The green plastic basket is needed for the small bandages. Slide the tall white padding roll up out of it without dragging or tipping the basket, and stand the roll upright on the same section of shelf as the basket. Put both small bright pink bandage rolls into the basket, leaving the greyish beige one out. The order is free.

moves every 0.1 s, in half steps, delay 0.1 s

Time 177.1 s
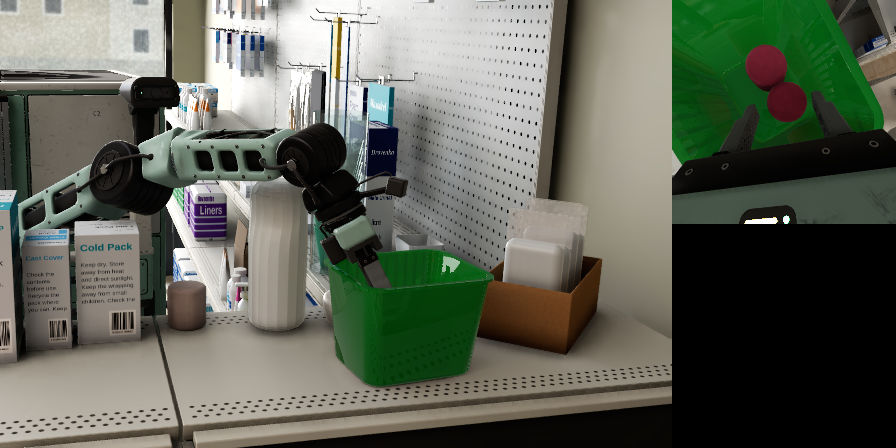C513 R522594533550586489510482402067e422562582

R487410506494500487500
R487406506492500486500
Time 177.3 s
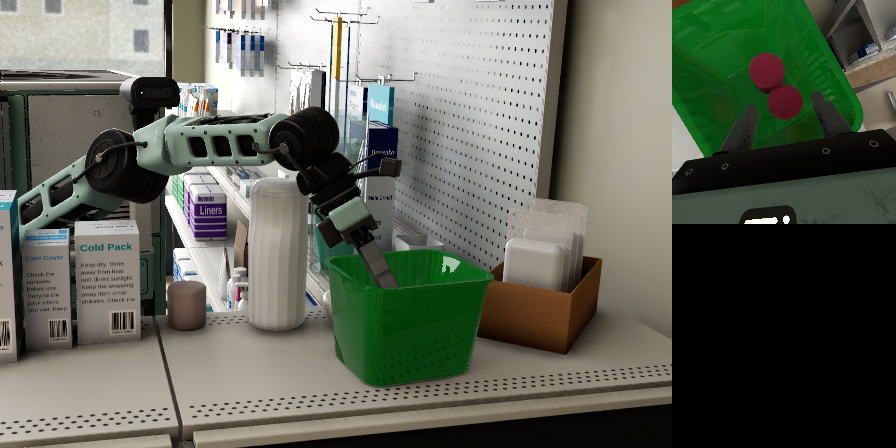C513 R521586533554583487508480402067e419557584

R485404509492500486500
R475412518494500487500
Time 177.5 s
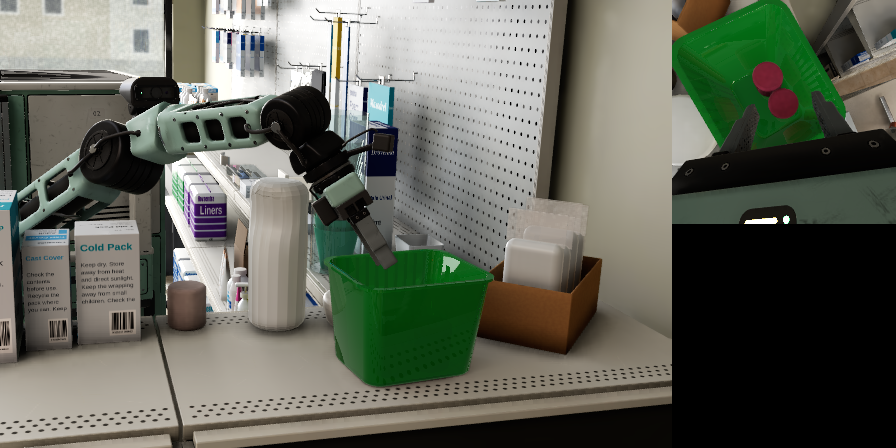C513 R520578533557581485507477403067e417554585

R469426521496500491500
R470448519
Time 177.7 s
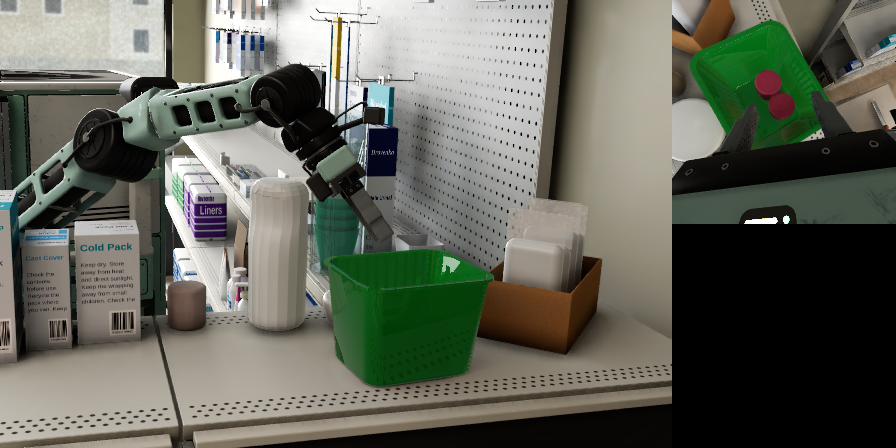C513 R518569534561578484506475403067e414550587

R478466512
R489486507498500499500
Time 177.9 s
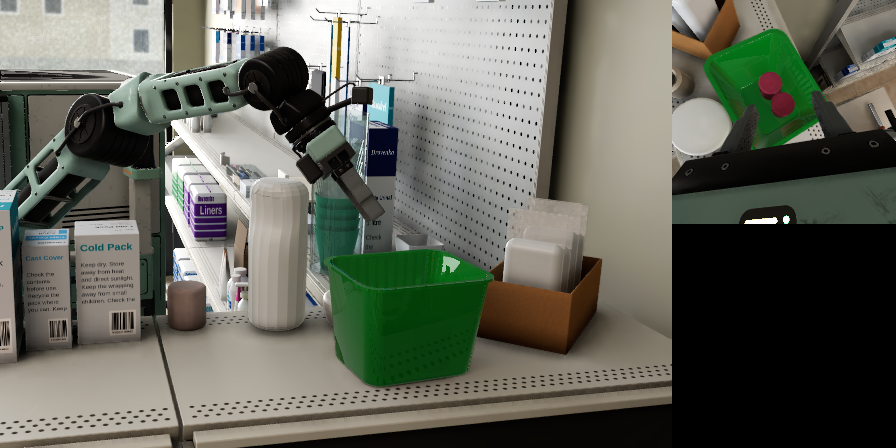C513 R515564536562576483505474404067e410545590

R495494504
hold
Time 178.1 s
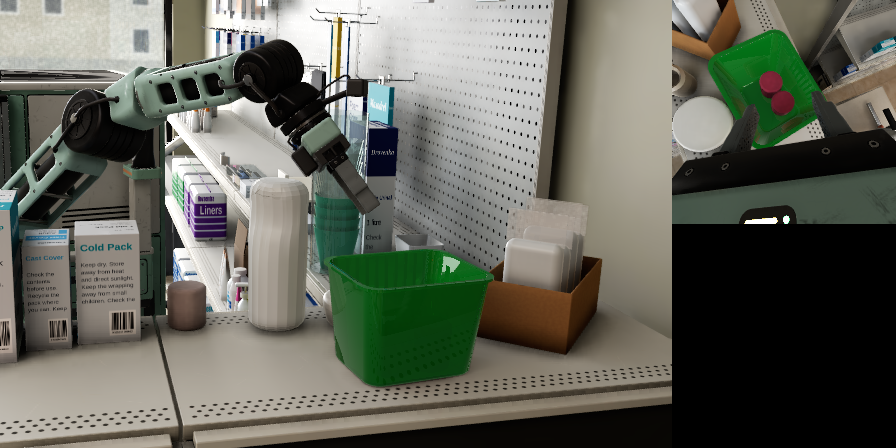C513 R514562536563576483505474404067e409544590

hold
hold
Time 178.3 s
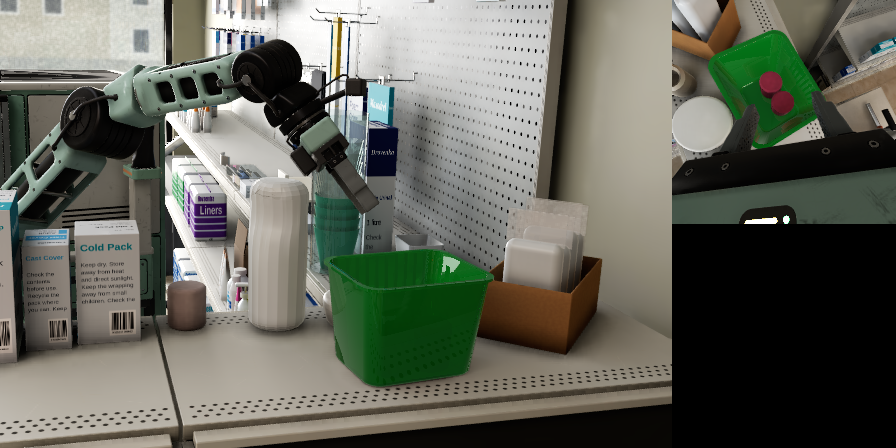C513 R514562536563576483505473404067e408543591

hold
hold
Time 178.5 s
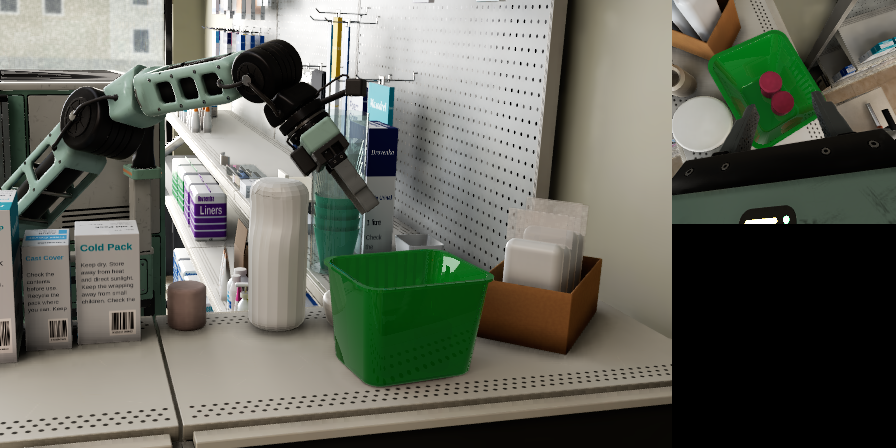C513 R514562536563576483505473404067e408543591

hold
hold
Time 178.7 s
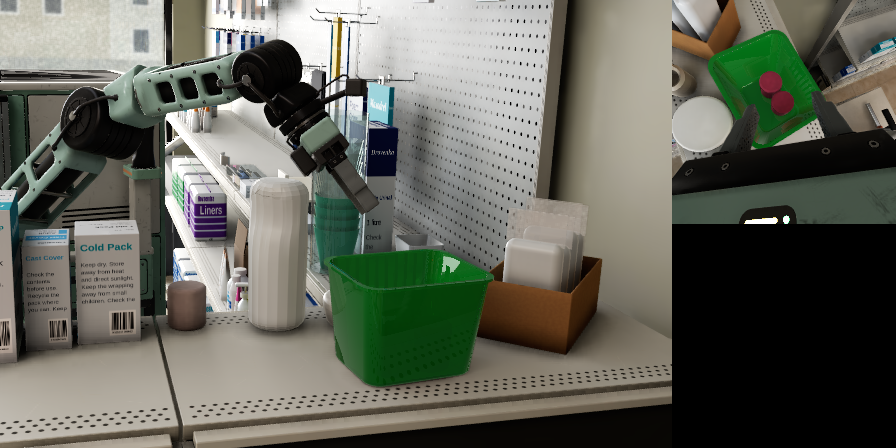C513 R514562536563576483505474404067e408543591

hold
hold
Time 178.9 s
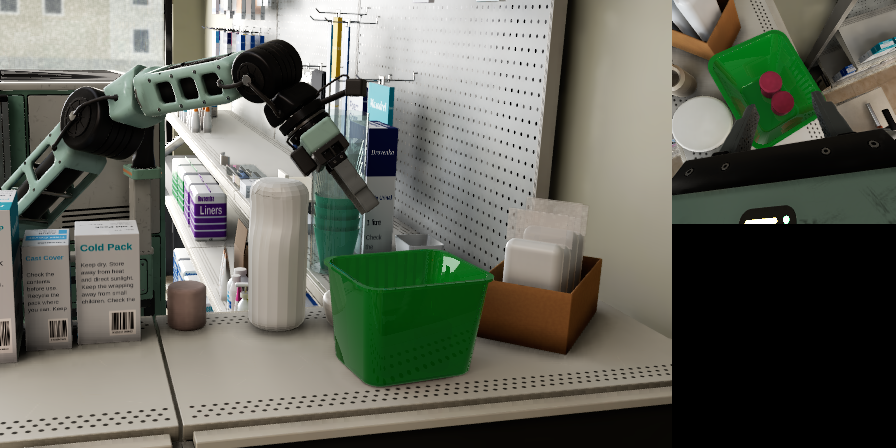C513 R514562536563576483505474404067e409543591

done
